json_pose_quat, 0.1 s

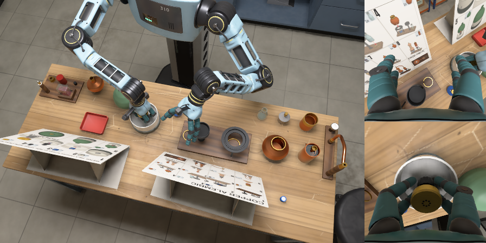R 432 48 72, 0 0 -100, -22 -97 0, 33, tips 18 -24 131, 19 25 131, -19 25 131, -19 -25 131. L 478 251 230, 58 -23 -78, -37 -93 0, 112, tips 19 66 131, 19 -66 131, -19 -66 131, -19 66 131. Base. Camera 800 476 1214, -33 -21 -92, -43 90 -5
{"right": {"position": [0.432, 0.048, 0.072], "rotation": [0.000, 0.994, -0.113, 0.001], "gripper": 0.033, "thumb": [0.018, -0.024, 0.131], "index": [0.019, 0.025, 0.131], "middle": [-0.019, 0.025, 0.131], "ring": [-0.019, -0.025, 0.131]}, "left": {"position": [0.478, 0.251, 0.230], "rotation": [0.063, 0.927, -0.179, 0.323], "gripper": 0.112, "thumb": [0.019, 0.066, 0.131], "index": [0.019, -0.066, 0.131], "middle": [-0.019, -0.066, 0.131], "ring": [-0.019, 0.066, 0.131]}, "base": [0.000, 0.000, 0.000]}

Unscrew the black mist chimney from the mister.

{"right": {"position": [0.431, 0.048, 0.072], "rotation": [0.001, 0.898, -0.440, 0.000]}, "left": {"position": [0.478, 0.252, 0.230]}}
